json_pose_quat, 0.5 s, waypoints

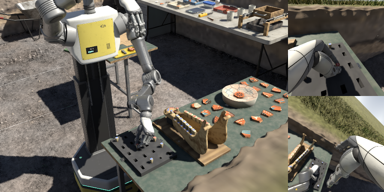R 529 55 604, 0 0 -100, 100 0 0, 104, tips 9 -10 133, 25 112 135, 7 113 135, -11 113 131. L 634 -26 28, 5 -57 -82, -100 -9 0, 1, tips 16 -37 134, 17 -61 135, 7 -47 76, -11 -44 67. Base. Camera 1727 -537 1055, -76 39 -52, 48 88 -5
{"right": {"position": [0.529, 0.055, 0.604], "rotation": [0.000, -0.707, -0.707, 0.001], "gripper": 0.104, "thumb": [0.009, -0.010, 0.133], "index": [0.025, 0.112, 0.135], "middle": [0.007, 0.113, 0.135], "ring": [-0.011, 0.113, 0.131]}, "left": {"position": [0.634, -0.026, 0.028], "rotation": [0.203, 0.704, -0.643, 0.222], "gripper": 0.001, "thumb": [0.016, -0.037, 0.134], "index": [0.017, -0.061, 0.135], "middle": [0.007, -0.047, 0.076], "ring": [-0.011, -0.044, 0.067]}, "base": [0.000, 0.000, 0.000]}

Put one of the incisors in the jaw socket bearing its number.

{"left": {"position": [0.615, 0.017, 0.101], "rotation": [0.210, 0.629, -0.707, 0.244], "gripper": 0.000, "thumb": [0.017, -0.052, 0.129], "index": [0.020, -0.046, 0.129], "middle": [0.007, -0.047, 0.070], "ring": [-0.011, -0.045, 0.062]}}
